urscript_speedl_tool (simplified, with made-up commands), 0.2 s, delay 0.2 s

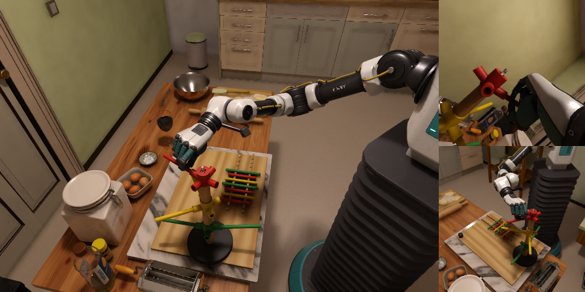R -119 589 530, -47 74 -48, -31 -65 -70, 0, tips 17 36 106, 19 56 108, 7 45 63, -10 43 56, -22 42 51. Base. Camera 1712, -2 69 73, 100 3 0

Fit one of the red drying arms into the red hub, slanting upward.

speedl(in_tool([0.006, 0.002, 0.000, -0.37, 0.01, 0.01]), a=5)
rq_move(254)
set_thumb([0.000, 0.000, 0.000])
set_index([0.000, 0.000, 0.000])
set_middle([0.000, 0.000, 0.000])
set_ring([0.000, 0.000, 0.000])
set_little([0.000, 0.000, 0.000])
set_base([0.000, 0.000, 0.00])
